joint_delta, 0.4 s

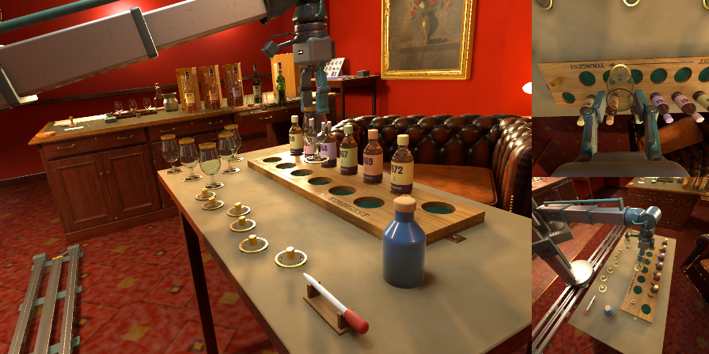R joints 62 102 205 192 0 -102 -9, 438 -744 212, 0 0 -100, 80 60 0, 45. Torso joints 575. Base. Camera -310 -791 309, 93 21 -31, 19 -98 -9

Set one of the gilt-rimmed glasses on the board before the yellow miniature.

R561478524524498524439492 B500500500
